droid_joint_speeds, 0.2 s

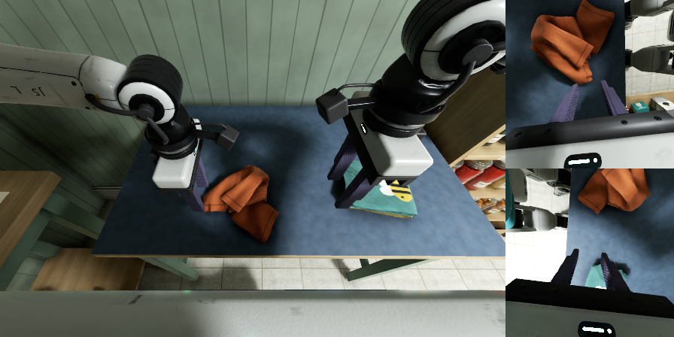R joints 124 46 -111 130 -69 78 -12, 327 -165 158, 0 0 -100, 100 0 0, 50. L joints 104 36 -105 123 -84 79 -5, 351 118 88, 0 0 -100, -100 0 0, 50. Torso joints 322. Base. Head 0 54. Camera 143 0 481, 58 0 -81, 0 -100 0

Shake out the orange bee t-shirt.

[0.00, 0.00, 0.00, 0.00, 0.00, 0.00, 0.00, 0.61, -0.13, -0.02, -0.09, -0.01, -0.18, -0.09, 0.03, 0.61, 0.000, 0.000, 0.000, 0.00, 0.00, 0.00]
